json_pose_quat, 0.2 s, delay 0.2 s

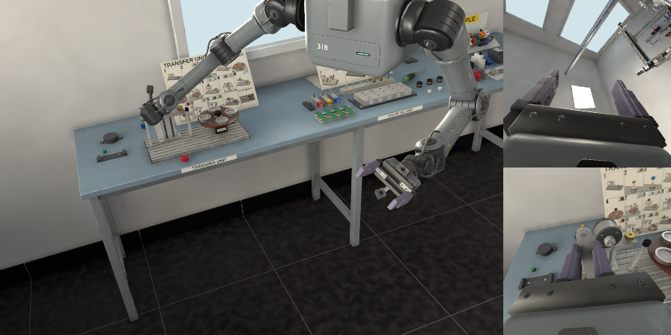R 208 -820 1032, -57 -76 -33, -81 58 7, 23. L 423 290 1199, 96 -6 28, 18 90 -40, 94. Base. Camera 1270 688 1871, -61 -57 -55, -64 77 -9
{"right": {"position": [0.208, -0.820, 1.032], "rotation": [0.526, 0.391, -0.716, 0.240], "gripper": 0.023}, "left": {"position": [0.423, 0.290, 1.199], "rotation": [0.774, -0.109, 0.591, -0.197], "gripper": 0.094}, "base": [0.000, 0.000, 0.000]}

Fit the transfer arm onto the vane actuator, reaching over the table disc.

{"right": {"position": [0.203, -0.810, 1.024], "rotation": [0.576, 0.486, -0.634, 0.176], "gripper": 0.000}}
